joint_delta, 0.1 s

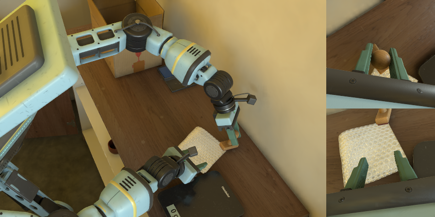R joints 96 -17 -83 49 -118 27 11, 582 296 830, 36 76 -53, 86 -50 -12, 50. L joints 125 52 -111 72 99 -48 19, 682 403 858, 44 -14 -89, -2 -99 15, 30. Torso joints 372. Camera 699 -421 1840, -21 64 -73, 94 34 2

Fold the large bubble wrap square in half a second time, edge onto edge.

R499499500498503500497501 L495498504491508498491482
